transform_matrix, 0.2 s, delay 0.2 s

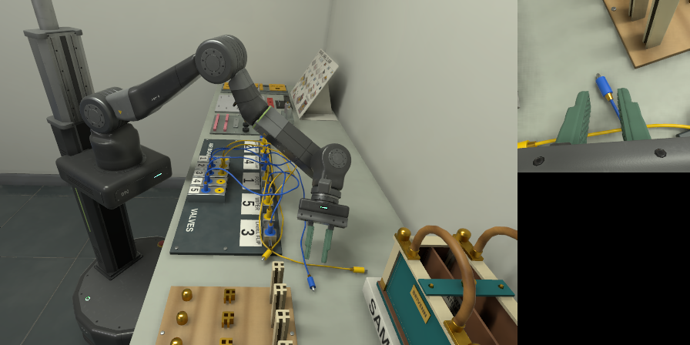R 792 -8 52, 24 -67 -70, -94 -34 0, 26. Camera 946 -493 570, -46 71 -53, 82 57 4
matrix: 0.242 -0.939 0.242 0.792 -0.662 -0.343 -0.667 -0.008 0.709 0.001 -0.705 0.052; gripper: 0.026

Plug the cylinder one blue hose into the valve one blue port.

matrix: 0.236 -0.943 0.235 0.803 -0.664 -0.333 -0.669 -0.033 0.709 0.002 -0.705 0.025
